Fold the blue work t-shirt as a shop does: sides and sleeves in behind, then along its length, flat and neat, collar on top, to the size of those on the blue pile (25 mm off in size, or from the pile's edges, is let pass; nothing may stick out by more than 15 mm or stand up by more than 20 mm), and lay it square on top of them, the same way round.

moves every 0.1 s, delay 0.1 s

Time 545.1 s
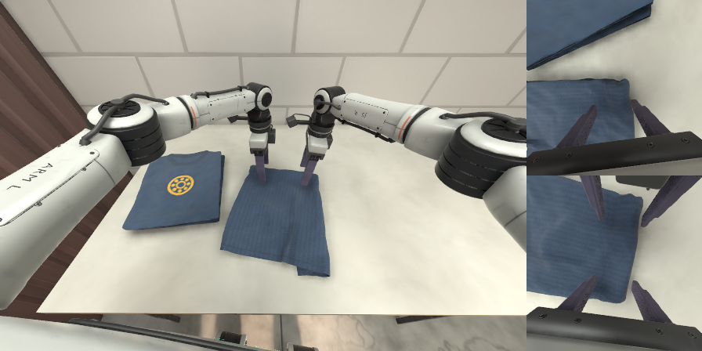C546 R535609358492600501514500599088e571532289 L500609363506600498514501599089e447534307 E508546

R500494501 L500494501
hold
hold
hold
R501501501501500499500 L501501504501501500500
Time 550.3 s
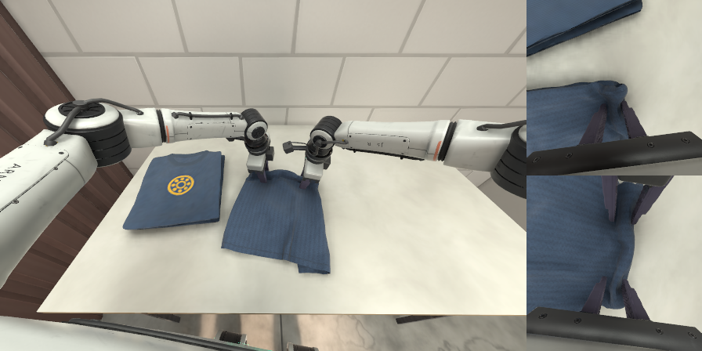C546 R536617357500595531521470593035e587529285 L501617364513595528518470594035e429534307 E508546

R500505497 L499506498503500499503
L499506498
hold
R500506499499500500503 L499506499499500501500
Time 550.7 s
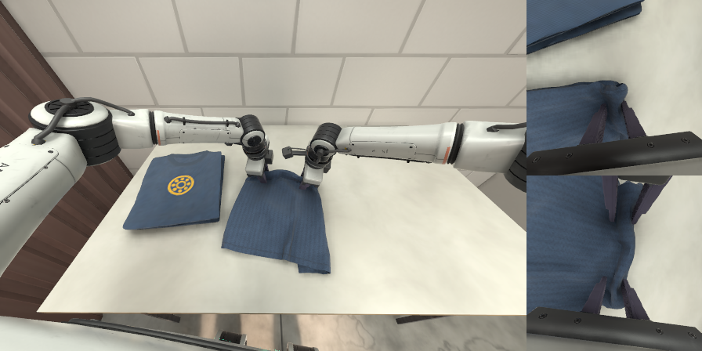C546 R536617356500593535520465591035e588528285 L501617364514593533517465592037e428534307 E508546

R500506499499500500503 L499507498
R500506499499500500503
R500506499499500500503
R500506499499500500503
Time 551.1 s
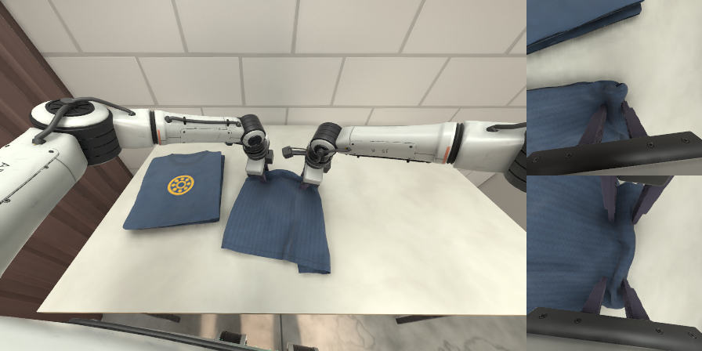C546 R536617356500594535521465592037e588528285 L501617364514594533518465592037e428534307 E508546

hold
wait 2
R500506498500500499490 L499507498500500500490
R499506496503500499490 L498506496502500500490
R499506495504500499490 L498507495504500499490
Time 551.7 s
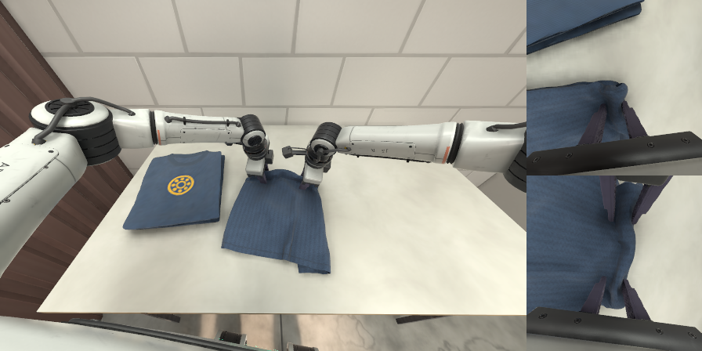C546 R536617356501593536520465591037e588528285 L501617364514593533518465592037e428534307 E508546

R500505496505501499495 L499506497505500499496
R500507496505501499490 L498506496505499499490
R499507495505500499500 L498507495505499499490
R500506497505500499494 L498507497505500499495
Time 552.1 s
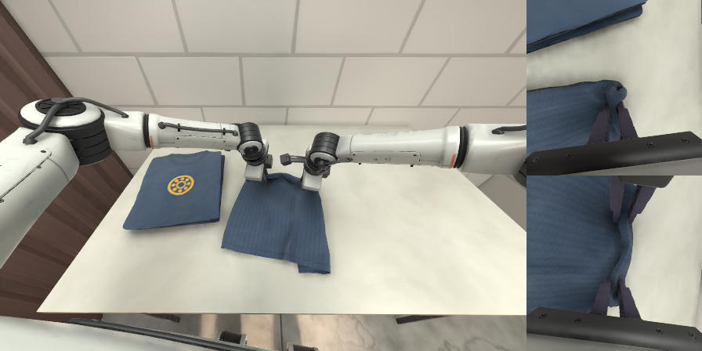C546 R536617354503590544520457588017e590527284 L500617362515590541516457589016e424533306 E508546

R500507497504501499500 L498507497504500499500
R500507497 L499507497
R500507498500500500500 L499508497500500500500
hold
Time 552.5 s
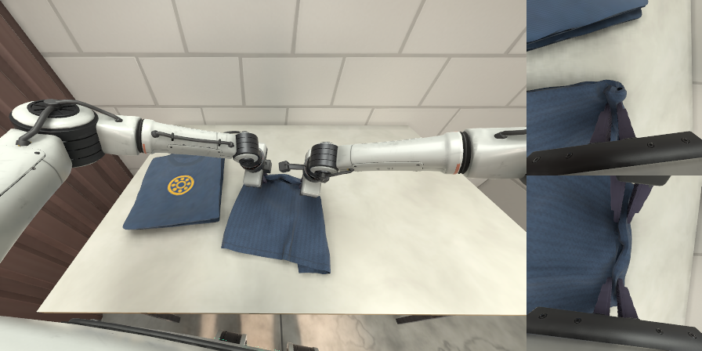C546 R535618353504587549520451585012e590527284 L500617361517587546515451586013e422534306 E508546

hold
hold
R500507498499500500494 L499508498499500501494
R500507498499500500494 L499508498499500501494
R500507498498500500494 L499508498498500500494
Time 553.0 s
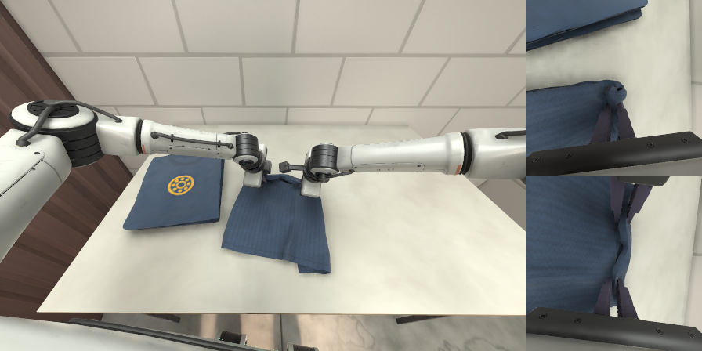C546 R535618353504586550520450584012e590527284 L500617361517587547516450585013e422534306 E508546

L499508498498500500494
L499507498499500501495
L499507498499500501495
L499507499499500500495
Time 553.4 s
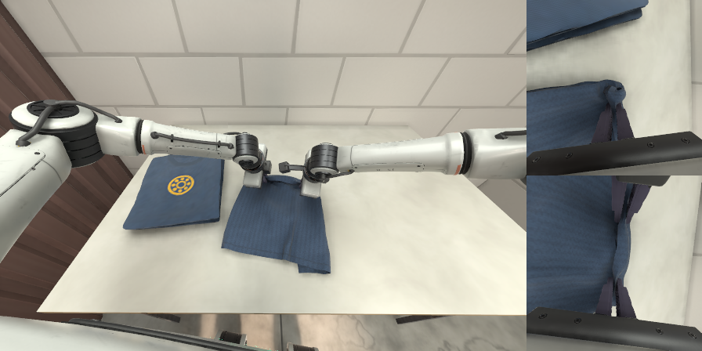C546 R535618353504587550520451585008e590527284 L500617361517587547516451586009e422534306 E508546

hold
hold
hold
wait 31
R501500499 L499501499498500501500
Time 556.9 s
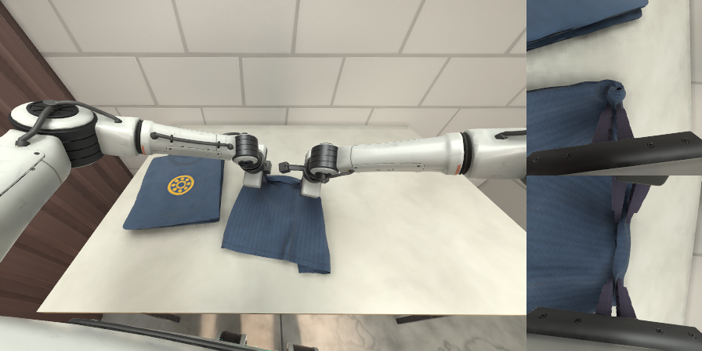C546 R535618353504587550520451585008e590527284 L500617361517587547515450586009e422534306 E508546

R501493499 L499494499
R501482499499499500500 L499484500500501501500
R501472500500499499500 L499473500
R501469500501499499500 L500468500501501501500
